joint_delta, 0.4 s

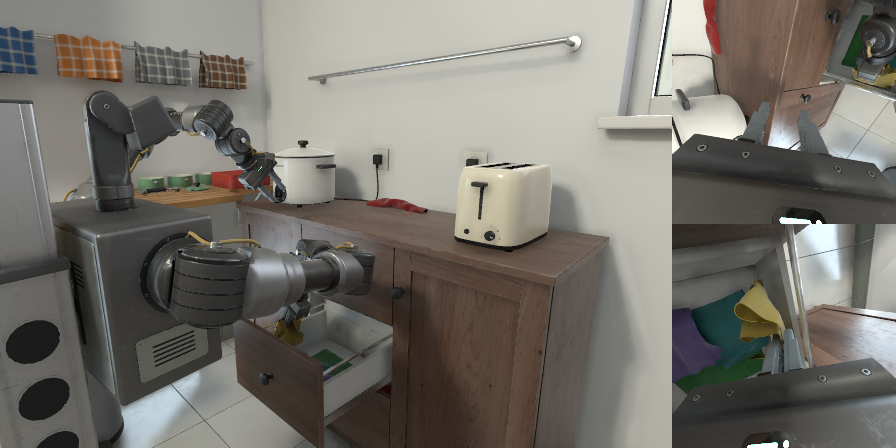R joints 77 0 -90 71 -58 -4 -17, 542 120 501, 4 47 -88, 8 88 47, 3. L joints 136 29 -103 113 -75 -1 79, 578 178 899, 67 -6 -74, -74 7 -67, 40. Torso joints 377. Base. Camera -224 -755 1080, 74 64 -23, 65 -76 -1

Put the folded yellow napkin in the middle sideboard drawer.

R471486479440538509451497 B500500500
